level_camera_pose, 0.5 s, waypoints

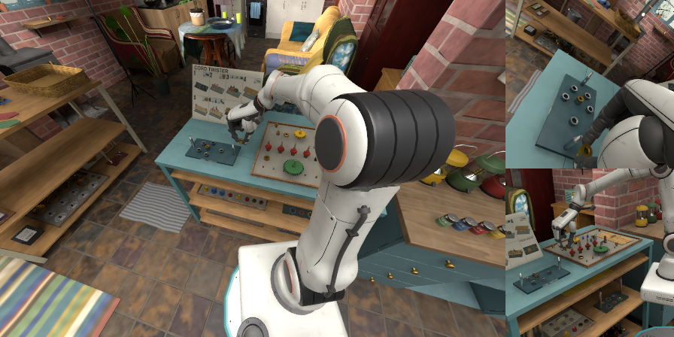R -55 510 575, -3 100 2, -90 -3 43, 6, tips 22 46 177, 23 84 179, 9 63 92, -14 60 82, -31 59 74. Base. Head -6 51. Camera 645, 0 78 62, 100 0 0
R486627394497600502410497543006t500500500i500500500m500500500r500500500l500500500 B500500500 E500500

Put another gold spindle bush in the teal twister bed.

R443629413495600502404494526000t501507498i500493498
